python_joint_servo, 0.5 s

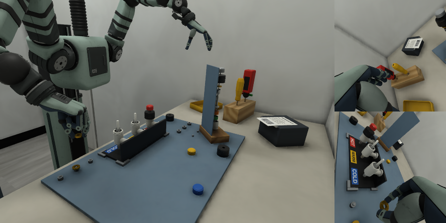R joints 155 25 -67 121 -60 -16 -68, 350 -437 117, 8 4 -100, 92 39 9, 7, tips 13 25 104, 13 53 105, 6 37 55, -8 35 49. L joints 158 4 27 87 30 -34 -6, 571 115 318, 0 0 -100, -100 0 0, 81, tips 13 10 103, 18 -89 104, 3 -89 105, -11 -90 102. Torso joints 650. Base. Camera 691 -817 352, -25 91 -34, 96 27 2
right.servo_j([2.702, 0.434, -1.170, 2.107, -1.045, -0.276, -1.188])
right.gripper.move(0.007)
right.move_thumb(0.013, 0.025, 0.104)
right.move_index(0.013, 0.053, 0.105)
right.move_middle(0.006, 0.037, 0.055)
right.move_ring(-0.008, 0.035, 0.049)
left.servo_j([2.763, 0.068, 0.467, 1.514, 0.526, -0.595, -0.112])
left.gripper.move(0.081)
left.move_thumb(0.013, 0.010, 0.103)
left.move_index(0.018, -0.089, 0.104)
left.move_middle(0.003, -0.089, 0.105)
left.move_ring(-0.011, -0.090, 0.102)
torso.move(0.650)
base.move(0.000, 0.000, 0.000)

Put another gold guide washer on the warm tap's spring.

right.servo_j([2.726, 0.006, -0.933, 2.409, -0.906, 0.075, -0.749])
right.gripper.move(0.000)
right.move_thumb(0.013, 0.031, 0.102)
right.move_index(0.013, 0.047, 0.103)
left.servo_j([2.764, 0.067, 0.468, 1.514, 0.526, -0.595, -0.110])
